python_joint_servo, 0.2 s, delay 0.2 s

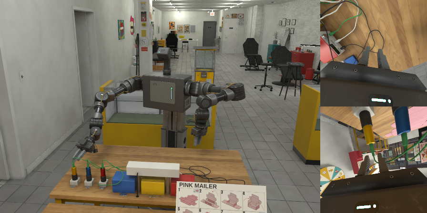R joints 81 20 -118 55 -6 -30 -61, 857 -234 161, 91 1 -42, -1 100 0, 23. L joints 111 62 -118 119 -73 11 36, 420 387 204, -5 -13 -99, -94 34 0, 23. Torso joints 840. Base. Camera 1945 859 943, -86 -42 -30, -44 90 0
right.servo_j([1.416, 0.341, -2.053, 0.957, -0.107, -0.518, -1.062])
right.gripper.move(0.023)
left.servo_j([1.946, 1.082, -2.061, 2.078, -1.271, 0.189, 0.625])
left.gripper.move(0.023)
torso.move(0.840)
base.move(0.000, 0.000, 0.000)

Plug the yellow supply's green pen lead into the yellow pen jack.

right.servo_j([1.552, 0.510, -2.056, 1.405, -0.184, -0.733, -1.030])
left.servo_j([1.945, 1.082, -2.062, 2.078, -1.271, 0.188, 0.626])
